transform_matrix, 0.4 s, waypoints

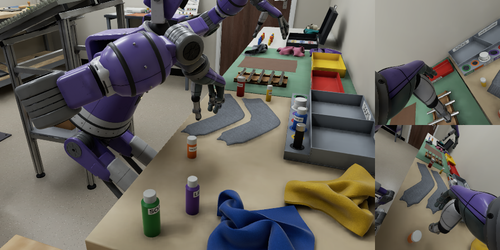R 328 -236 125, 0 1 -100, 44 90 1, 46, tips 15 16 125, 23 77 125, 6 78 126, -10 40 66. L 466 348 226, 0 0 -100, -100 0 0, 96, tips 15 12 123, 21 -106 124, 4 -106 125, -12 -107 122. Base. Camera 473 -967 455, -23 86 -45, 97 26 0
right matrix: -0.899 0.437 0.005 0.328 0.437 0.899 0.006 -0.236 -0.002 0.008 -1.000 0.125; gripper: 0.046; thumb: 0.015 0.016 0.125; index: 0.023 0.077 0.125; middle: 0.006 0.078 0.126; ring: -0.010 0.040 0.066
left matrix: 0.000 -1.000 0.000 0.466 -1.000 0.000 -0.002 0.348 0.002 0.000 -1.000 0.226; gripper: 0.096; thumb: 0.015 0.012 0.123; index: 0.021 -0.106 0.124; middle: 0.004 -0.106 0.125; ring: -0.012 -0.107 0.122
base: 0.000 0.000 0.000

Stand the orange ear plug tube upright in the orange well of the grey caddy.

right matrix: -0.901 0.434 -0.007 0.301 0.434 0.901 0.020 -0.273 0.015 0.014 -1.000 0.084; gripper: 0.047; index: 0.024 0.078 0.126; ring: -0.010 0.040 0.067
left matrix: 0.000 -1.000 -0.001 0.466 -1.000 0.000 -0.001 0.348 0.001 0.001 -1.000 0.226
